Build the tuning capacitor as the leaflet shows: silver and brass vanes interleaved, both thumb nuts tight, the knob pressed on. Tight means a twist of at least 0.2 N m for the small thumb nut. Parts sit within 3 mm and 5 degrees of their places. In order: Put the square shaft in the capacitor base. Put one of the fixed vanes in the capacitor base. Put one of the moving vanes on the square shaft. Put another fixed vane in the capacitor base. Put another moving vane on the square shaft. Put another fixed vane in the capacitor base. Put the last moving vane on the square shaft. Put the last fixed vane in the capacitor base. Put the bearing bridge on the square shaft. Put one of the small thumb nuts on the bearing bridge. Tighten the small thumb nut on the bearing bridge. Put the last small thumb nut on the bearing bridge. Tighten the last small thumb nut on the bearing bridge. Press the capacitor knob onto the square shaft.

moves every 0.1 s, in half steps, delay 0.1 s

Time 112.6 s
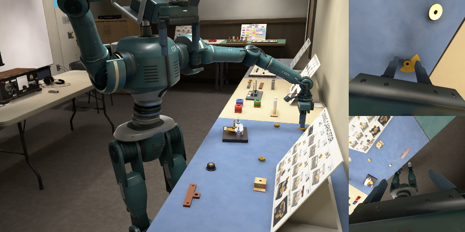C519 R502533482500600500424500435110e428490485 L656650616500600500528500596044e590562630

L504502498
hold
hold
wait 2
L512506504
L520512507499498502500
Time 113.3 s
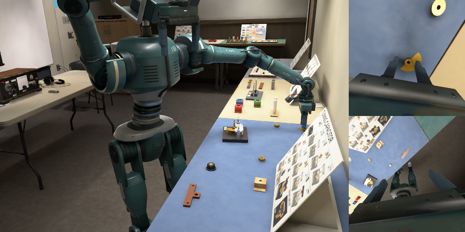C519 R502533482500600500424500435110e428490485 L657650615500600500528500596044e591563628

L515518503
L506522502
L502520501
L500518503
hold
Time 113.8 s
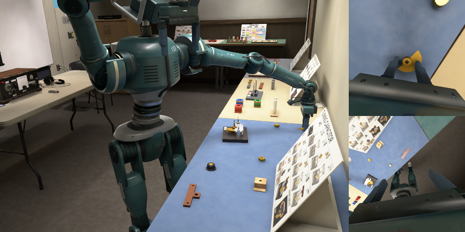C519 R502533482500600500424500435110e428490485 L659655616500600500527500596044e591570621

hold
L500502500500500500460
L500500500500500500460
L500500497500500500462
hold
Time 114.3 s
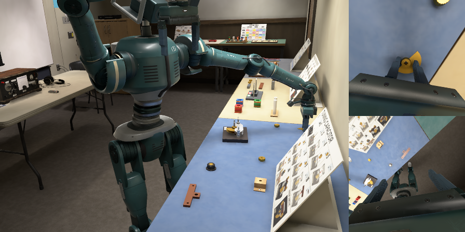C519 R502533482500600500424500435110e428490485 L659656616500600500527500596024e591570620

hold
hold
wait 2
L500496500
L500490500
L499472502500502500500
